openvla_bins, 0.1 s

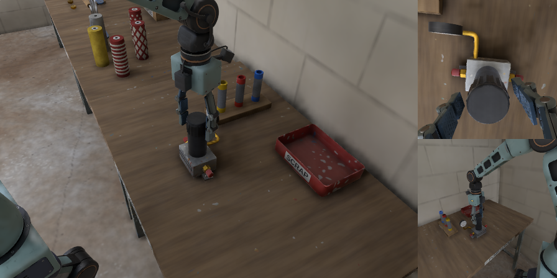R -30 -35 800, -2 73 68, 75 46 -47, 76. Base. Camera 662, 2 -73 -68

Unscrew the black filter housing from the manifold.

128 128 128 128 128 128 72 128 128 128
